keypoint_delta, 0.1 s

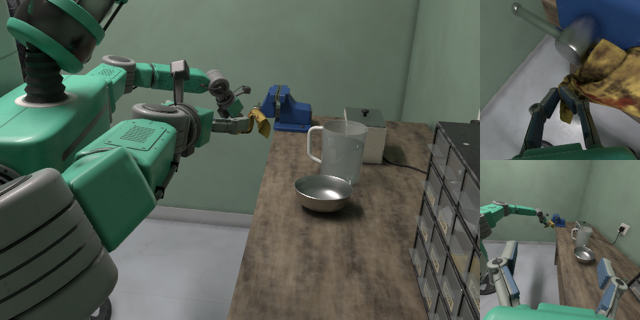R -49 266 832, 25 16 95, 96 11 -27, 116. L 27 596 1742, 44 82 37, 65 -1 -76, 5. Base. Camera 579, 1 39 92, 100 -3 0

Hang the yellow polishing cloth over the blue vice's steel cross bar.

R500500500500500500500500500 L500499501521501474478501525 B500500500
